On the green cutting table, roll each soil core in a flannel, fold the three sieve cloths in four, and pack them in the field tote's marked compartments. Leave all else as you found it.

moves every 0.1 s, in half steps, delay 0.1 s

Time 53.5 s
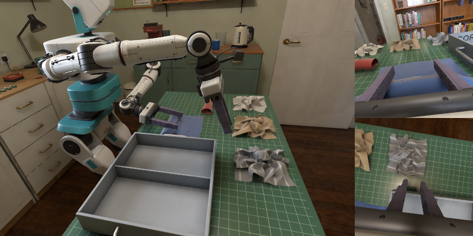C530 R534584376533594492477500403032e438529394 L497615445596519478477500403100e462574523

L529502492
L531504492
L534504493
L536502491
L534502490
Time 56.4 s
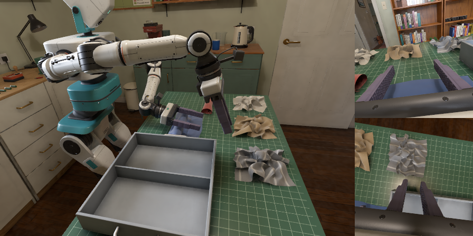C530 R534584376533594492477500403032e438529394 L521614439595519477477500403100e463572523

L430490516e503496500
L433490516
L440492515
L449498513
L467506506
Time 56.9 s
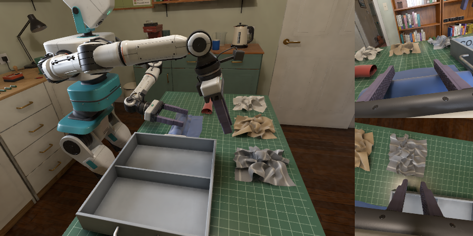C530 R534584376533594492477500403032e438529394 L502611444595520477477500403100e464572525

L483510502
L493510501
L500508500
L507504499
L511502498
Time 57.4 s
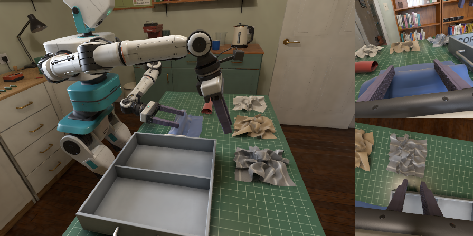C530 R534584376533594492477500403032e438529394 L499613444596519477477500403100e463574524

L519504496
L526504495
L530504494
L533502491
L536502491
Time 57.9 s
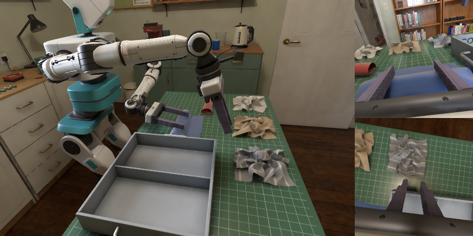C530 R534584376533594492477500403032e438529394 L504614443596519478477500403100e463573524

L538504491
L538504491
L537504490
L537504490
L537504490
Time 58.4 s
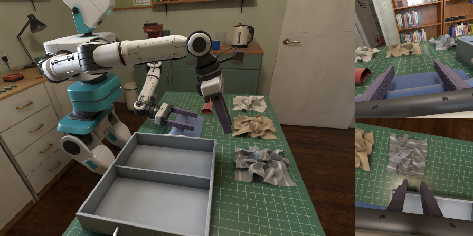C530 R534584376533594492477500403032e438529394 L515615440596519478477500403100e463573524

L531504492
L526502495
L514500498
L504500499
hold
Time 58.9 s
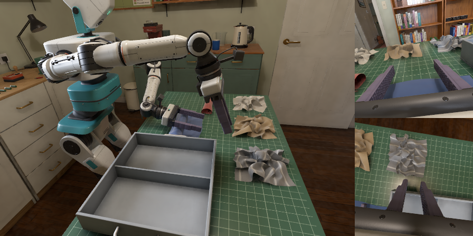C530 R534584376533594492477500403032e438529394 L523616439595519477477500403100e462573523

hold
L496496501
L490490501
L479484504e506486503
L464480509e507486504
L447482514e505494506
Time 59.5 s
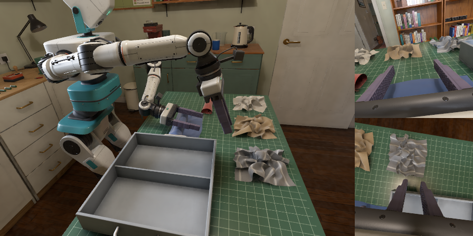C530 R535584376533594492477500403032e438529394 L520614439595519477477500403100e463571523

L436486516e503500503
L430486516e500502500
R500500500 L432488518e497504497
L444490514
L462492509
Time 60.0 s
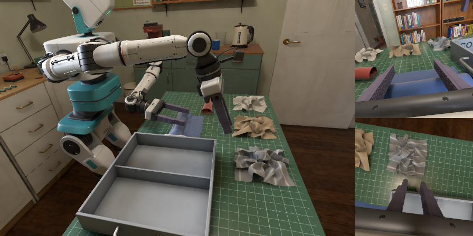C530 R534584376533594492477500403032e438529394 L503610443595520477477500403100e464571525

L479496504
L493500501
hold
hold
L501504499499500499500
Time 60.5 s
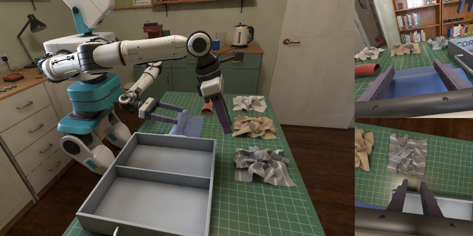C530 R534584376533594492477500403032e438529394 L497609445595519477477500403100e464571524

L504508499497500494500
L507512499497500491500
L509514497497500491500e490522498
L506514497499500493500e490526504
L503512500e493522504
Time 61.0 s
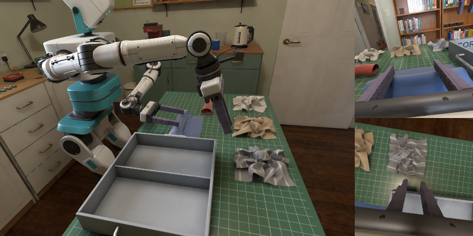C530 R534584376533594492477500403032e438529394 L499611444596513477477500403100e462574523

L501512501
L501508499
L504506499
L507504499
L510504499
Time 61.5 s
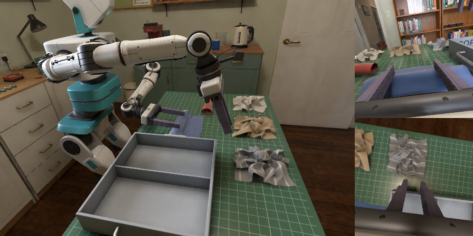C530 R534584376533594492477500403032e438529394 L500613444597512477477500403100e461577524

L514504498
L516506496
L517506498
L517506498
L519506496
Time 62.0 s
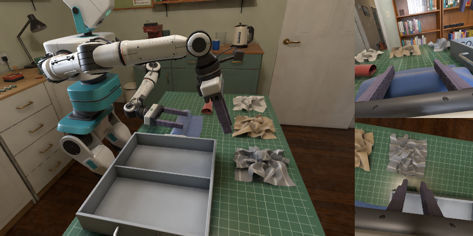C530 R534584376533594492477500403032e438529394 L503613443597511477477500403100e461577524

L521508496
L523508495
L521506496
L521506496
L523506495
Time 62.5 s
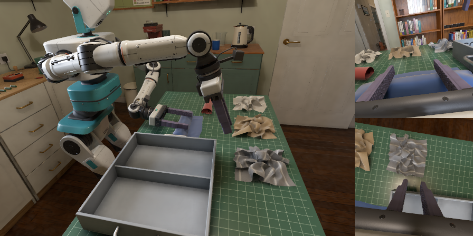C530 R534584376533594492477500403032e438529394 L509614442597512477477500403100e461576524

L523506495
L520506495
L519508496
L513508496
L509506497
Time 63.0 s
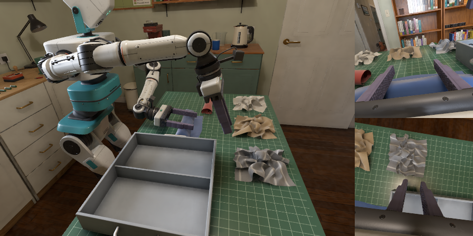C530 R534584376533594492477500403032e438529394 L515614441597512477477500403100e462576524

L506506497
L503506500
hold
hold
L501502499
L504498499
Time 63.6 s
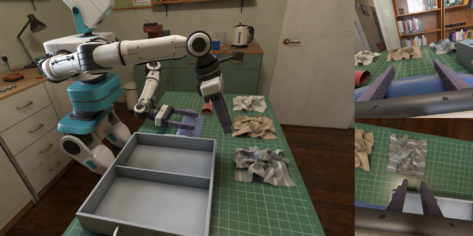C530 R534584376533594492477500403032e438529394 L516614440597512477477500403100e462576524

L514496498
L526494495
L534496493
L537504490
L526510492
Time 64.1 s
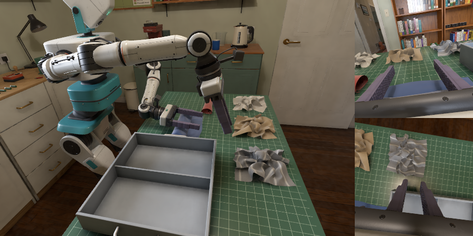C530 R534584376533594492477500403032e438529394 L522613439597512477477500403100e462575523

L510512496
L501510499
L500506500
L496502501
L489500502
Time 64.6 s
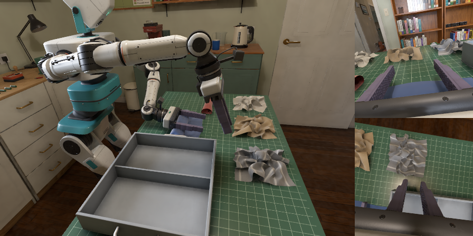C530 R534584376533594492477500403032e438529394 L524616438597512477477500403100e460576522

L481500507
L476498506
L470498506
L466498507e501498501
L467500509e501498501
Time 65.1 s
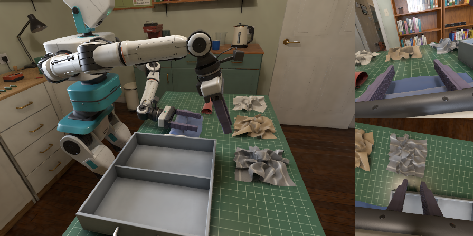C530 R534584376533594492477500403032e438529394 L518615440597512477477500403100e461577523

L467498509
L464500509
L464500509
L467498509
L467500509
